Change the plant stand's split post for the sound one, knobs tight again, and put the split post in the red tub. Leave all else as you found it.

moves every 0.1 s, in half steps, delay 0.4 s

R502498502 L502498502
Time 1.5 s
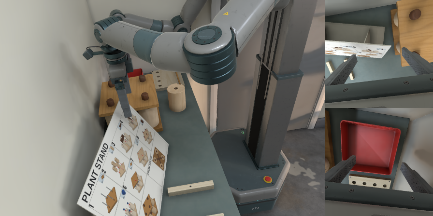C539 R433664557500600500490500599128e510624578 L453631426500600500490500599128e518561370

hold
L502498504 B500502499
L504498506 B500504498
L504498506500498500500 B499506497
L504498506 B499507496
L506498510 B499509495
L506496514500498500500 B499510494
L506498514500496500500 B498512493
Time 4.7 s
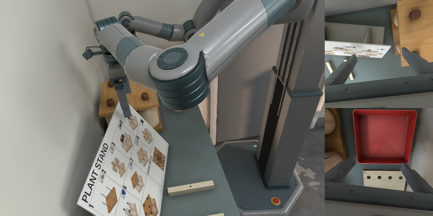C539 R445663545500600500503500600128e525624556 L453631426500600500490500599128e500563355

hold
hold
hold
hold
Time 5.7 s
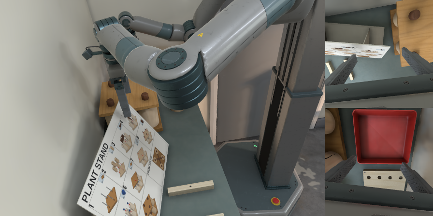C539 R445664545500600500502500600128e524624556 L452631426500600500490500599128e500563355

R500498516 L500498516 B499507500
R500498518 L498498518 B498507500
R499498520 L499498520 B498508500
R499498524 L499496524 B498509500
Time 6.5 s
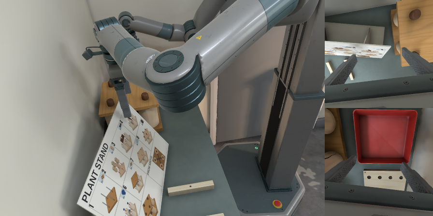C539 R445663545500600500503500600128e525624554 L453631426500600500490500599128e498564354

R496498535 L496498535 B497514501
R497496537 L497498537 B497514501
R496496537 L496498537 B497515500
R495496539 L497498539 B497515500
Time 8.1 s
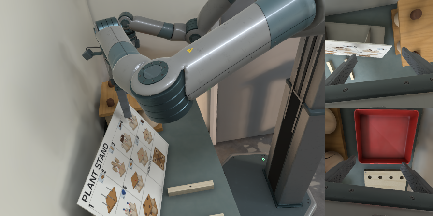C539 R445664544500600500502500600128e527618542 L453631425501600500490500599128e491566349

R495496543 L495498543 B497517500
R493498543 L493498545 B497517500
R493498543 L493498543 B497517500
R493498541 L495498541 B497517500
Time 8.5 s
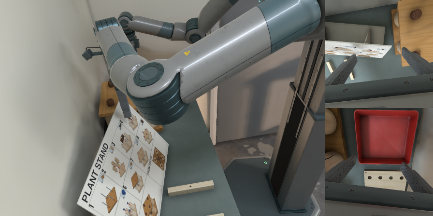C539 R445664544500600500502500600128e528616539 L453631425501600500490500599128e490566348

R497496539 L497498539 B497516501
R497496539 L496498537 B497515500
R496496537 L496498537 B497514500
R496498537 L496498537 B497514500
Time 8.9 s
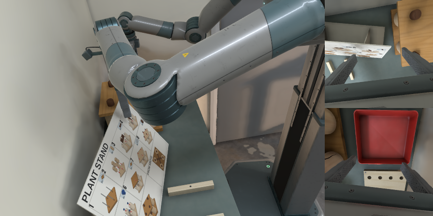C539 R444664544501600500502500600128e528614535 L453631425501600500490500599128e489566348

R496498533 L496498535 B497514501
R496498531 L496498531 B497513500
R497496529 L495498527 B498512500
R497496527 L497498527 B498511500
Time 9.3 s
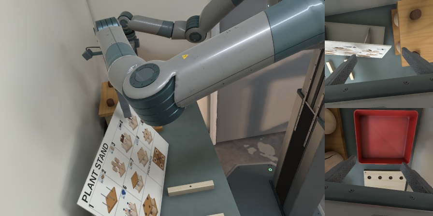C539 R445664544500600500502500600128e528611532 L453631425501600500490500599128e488566348

R497498527 L497498527 B498510500
R499498522 L499498522 B498509500
R498496520 L500496520 B499508500
R500496516 L500498516 B499507500
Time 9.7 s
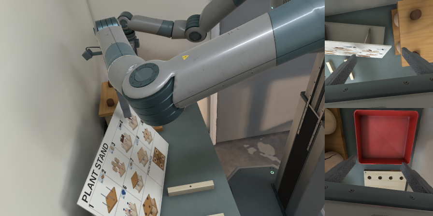C539 R444664544500600500502500600128e527609529 L453631425501600500490500599128e488566348

R500496514 L499498512 B499506500
R499496512 L499498510 B499505500
R501496510 L501498510 B499504500
hold
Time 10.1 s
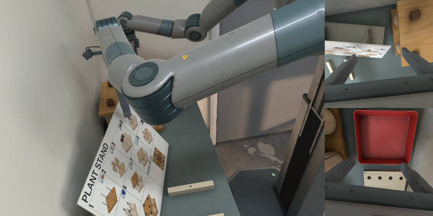C539 R444664544500600500502500600128e527608528 L453631426500600500490500599128e488566348

R502498504 L502498504 B499502500
hold
L502498500
hold
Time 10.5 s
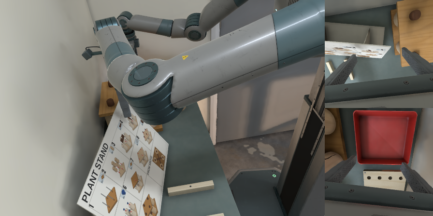C539 R444664545500600500502500600128e527607527 L453631426500600500490500599128e488566348

hold
hold
hold
L506498501502500500500
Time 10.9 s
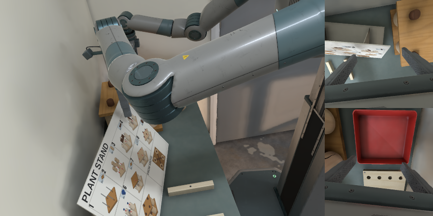C539 R444664545500600500502500600128e527607527 L453631426500600500490500599128e488566348

L511498507504498498500
L519498520507494495500e499498506
L526498533513490492500e497496508
L536496548517486488500e497494510
L548494563522484483500e497496510
L557490576526480479500e497496512
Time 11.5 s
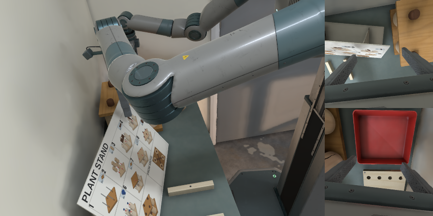C539 R444664545500600500502500600128e527607527 L453631427501600501489499599128e488566348

L569484586529474474500e497496512
L576476596530468468500e498494514
L585468605532464462500e498494514
L592458612533460454500e496492519
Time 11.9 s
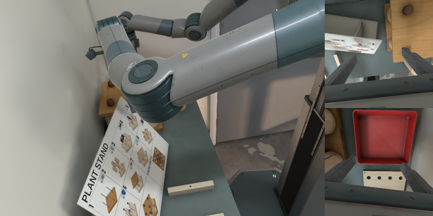C539 R444664545500600500502500600128e527607527 L459630435508599511481491598128e488565349

L596446615534454448500e496492517
L599432619531450440500e496492519
L597420617528444432500e498494514
L591408618525442424500e496494521
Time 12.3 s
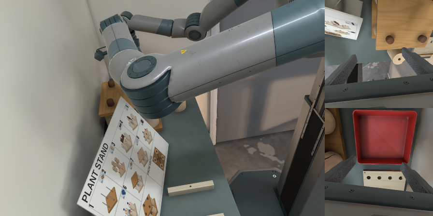C539 R444664545500600500502500600128e527607527 L471627451521593529462480590128e487564352

L582400615522438417500e496494521
L570392614517436409500e497492523
L555388608512434402500e498494518
L537388602508432396500e498494518
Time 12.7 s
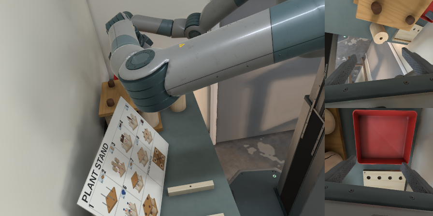C539 R444664545500600500502500600128e527607527 L486617470538577552432485572128e487561354

L517392595503432393500e498496518
L498402587497432388500e498496520
L479418579492432384500e498496520
L462436569488432383500e498496520
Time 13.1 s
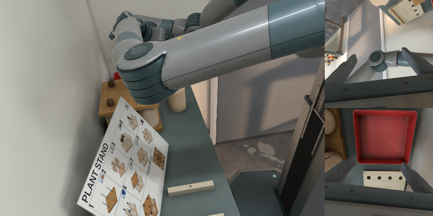C539 R444664545500600500502500600128e527607527 L497600489547550573412520543128e486559357

L449456561486434383500e498492520
L440478550484434385500e500496516
L434500538480436386500
L433522526478436388500
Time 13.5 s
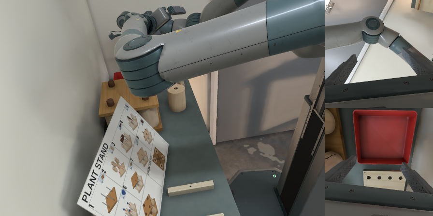C539 R444664545500600500502500600128e527607527 L497585503538524589431572510128e485557360

L433540514477438392500
L438558503476438398500
L445570495476440404500
L454580483475440410500
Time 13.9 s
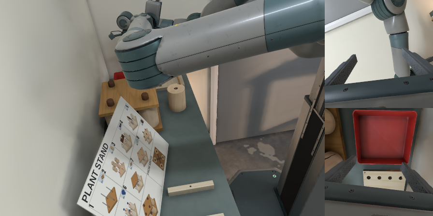C539 R444664545500600500502500600128e527607527 L487582512516516597490599486128e485555363

L463586474476442416500
L472588467475446424500
L481586462475450430500
L489582459476454438500
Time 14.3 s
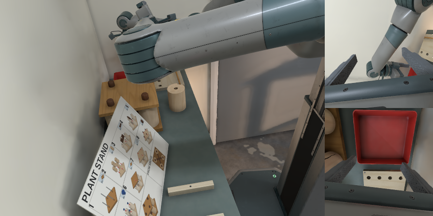C539 R444664545500600500502500600128e527607527 L476591513494526596551584481128e485554365

L495576458477458446500e498482518
L499566460481464456500
L504554463482468464500
L504546465484474472500
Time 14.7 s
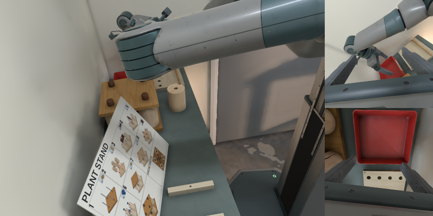C539 R444664545500600500502500600128e527607527 L471605508481544588585552493128e485553367

L507534471487480477500
L506524479492486485500
L505512487495492491500
hold
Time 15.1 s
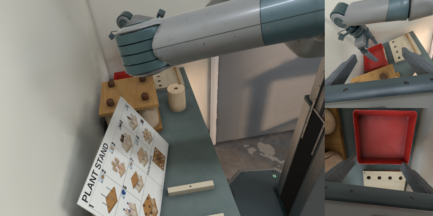C539 R444664545500600500502500600128e527607527 L471616502477558578596528507128e485552368

hold
hold
hold
hold
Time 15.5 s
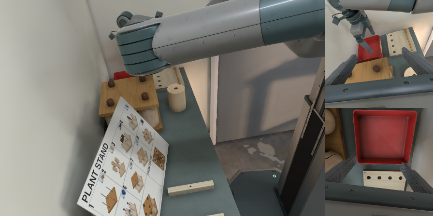C539 R444664545500600500502500600128e527607527 L471621499476564573597520514128e485552369

hold
L505496495
L505494495
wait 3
R503490496500498500500 L504494498e498488504
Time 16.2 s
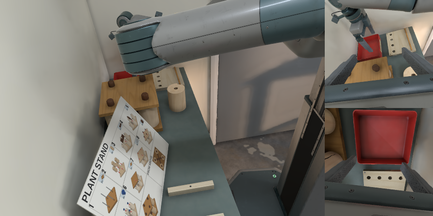C539 R444664545500600500502500600128e527607527 L471621499477564573597520514128e485552368

R505482491500494500460 L503490496
R509474477500476502460 L500494486494500499500
R515468456500456504460 L497504472487500495460
R521458427499426508460 L492522451475498491460
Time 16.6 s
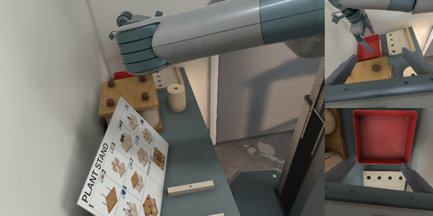C539 R444664545500600500502500600128e527607527 L471620499477564573597520514128e485551368

R526450402497400508460 L487536429464498486460
R532442381495378511500e532506530 L481552408451496482460e499416528
R537440371493366509500e524474564 L477564390443496477476e502436530
R542440362491360507500e513438593 L476570382439496475500
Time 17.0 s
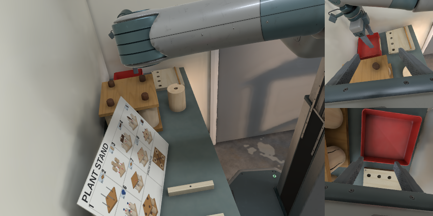C539 R446659539498600500482500598056e530609527 L471621496478569569597519513088e484545369

R544442364489360505500e494412601 L479568380438496473500
R545448374486372502500e480408581 L485560393445496476500
R541454392486388500500e472424552 L489548409453498477500
R532464418488416499500e472450521 L494534432466498484500
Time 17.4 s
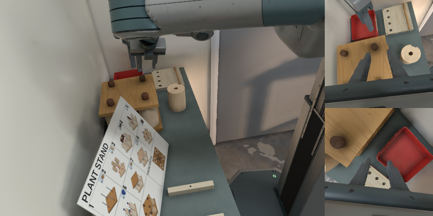C539 R451650520494600495423498563046e535607536 L466631480485587546599511511046e484533373

R523474443492442499500 L496522454476498489500
R514484466494468499500 L501510474
R506490485
L503500494498500500500
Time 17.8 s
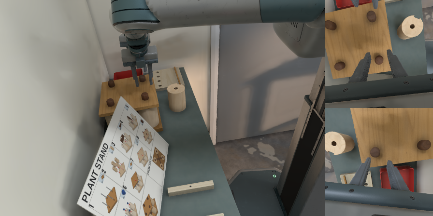C539 R457643502499599487400499503046e532595546 L463639465496598521599502510046e484534377

R502496498
hold
L502498498
hold
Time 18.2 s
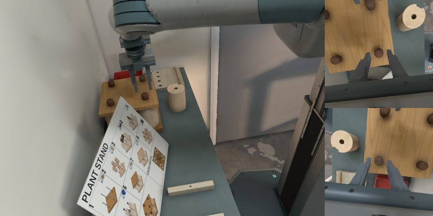C539 R458641498502599485401500489046e531593546 L463641462499599515599500511046e485535378

hold
R503496496
hold
hold
R504496498
R504496498
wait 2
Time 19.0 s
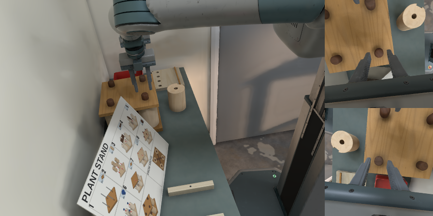C539 R458641498502599485401500489046e531593546 L463641462498599515599500511046e485535378

R502508498 L502508498
R500520498 L500520498
R500540498 L500540498
R500554498 L500552498
R502554498 L502552498
R502542498 L504542498
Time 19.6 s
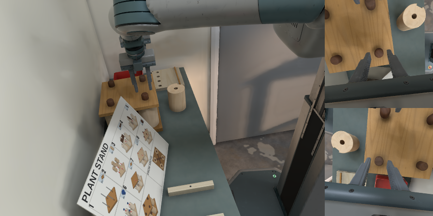C539 R458642498502599485401500489046e531594546 L463642462498599515599500511046e485536378

R504524498 L504524498
R504510498
hold
R502498498500500502460 L502498498500500500460
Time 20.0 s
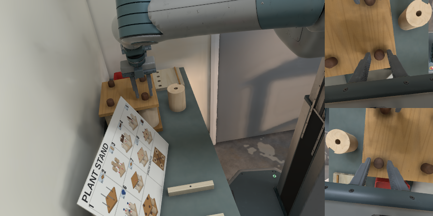C539 R458650498502599485401500489046e533597545 L463651462499599515599500511046e485543380

R502498500500500500460 L502498498500500500460
R502496500502500500471 L502498498500500500460
L502498498500500500490
L502498498500500502490
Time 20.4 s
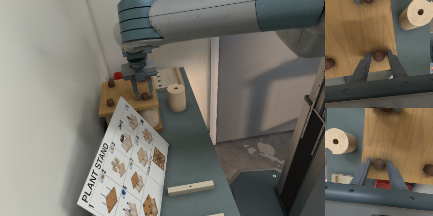C539 R458652497501599485401500489029e533597545 L463652462498599515599500511046e485544380

R502496500500500500500 L502498498500500502490
hold
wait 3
R506496497 L506498497
R512496497 L510496497
